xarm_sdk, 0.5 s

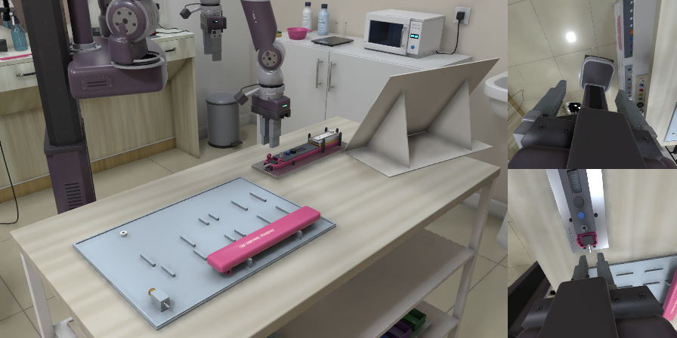R 361 -339 97, 1 1 -100, 39 -92 0, 20. L 333 108 235, 0 0 -100, 0 -100 0, 94. Base. Camera -70 -1414 572, 30 85 -43, 94 -34 0
right.set_servo_cartesian([361.4, -338.7, 96.7, -179.8, -0.4, 22.8])
right.set_gripper_position(177)
left.set_servo_cartesian([333.0, 107.9, 235.5, -180.0, 0.2, 0.0])
left.set_gripper_position(850)
base.move(0.0, 0.0, 0.0)

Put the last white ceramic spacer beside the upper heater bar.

right.set_servo_cartesian([247.4, -389.7, 97.3, -179.5, 0.1, 22.8])
right.set_gripper_position(204)
left.set_servo_cartesian([333.0, 107.9, 235.5, -179.9, 0.1, 0.0])
